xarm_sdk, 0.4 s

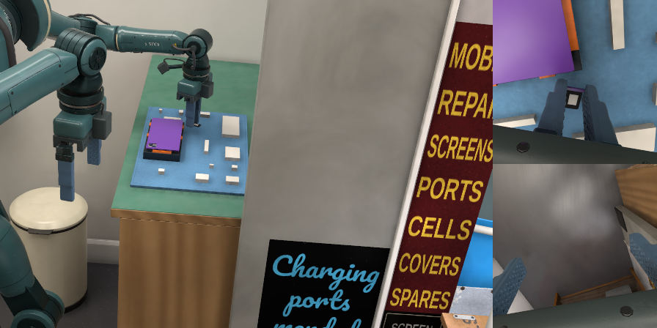R 362 -205 262, 0 0 -100, 0 100 0, 110. L 400 498 41, 0 0 -100, 23 97 0, 18. Base. Camera 729 -1193 880, -9 87 -48, 98 16 10
right.set_servo_cartesian([362.5, -205.4, 261.8, 180.0, 0.0, 180.0])
right.set_gripper_position(850)
left.set_servo_cartesian([400.3, 498.5, 40.9, 180.0, 0.1, 166.6])
left.set_gripper_position(139)
base.move(0.0, 0.0, 0.0)

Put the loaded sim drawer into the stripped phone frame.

right.set_servo_cartesian([362.3, -205.5, 261.8, 180.0, 0.0, 180.0])
left.set_servo_cartesian([387.1, 482.5, 67.4, 179.8, 0.1, 127.9])
left.set_gripper_position(97)
base.move(0.0, -0.1, 0.0)
